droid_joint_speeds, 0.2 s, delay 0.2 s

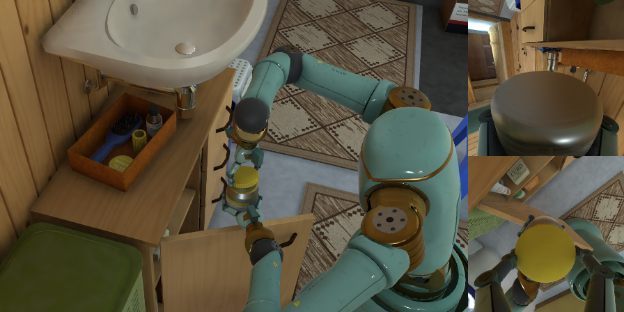R joints 116 17 -79 106 97 -101 -145, 406 24 369, 0 -1 -100, -56 -83 0, 55, tips 0 -34 96, 0 32 97. L joints 90 57 -109 131 -68 -31 37, 416 12 302, 56 -83 -1, 83 56 0, 47, tips 0 30 95, 0 -27 95. Torso joints 23. Camera 283 780 1214, 13 -68 -72, -96 -26 7

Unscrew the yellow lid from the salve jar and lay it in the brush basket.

[0.01, 0.00, 0.02, -0.02, 0.01, -0.02, -0.13, 0.52, 0.000, 0.000, 0.000, 0.000, 0.000, 0.000, -0.01, 0.00, 0.00, 0.00, -0.02, 0.00, 0.01, 0.62, 0.000, 0.000, 0.000, 0.000, 0.000, 0.000, 0.000]
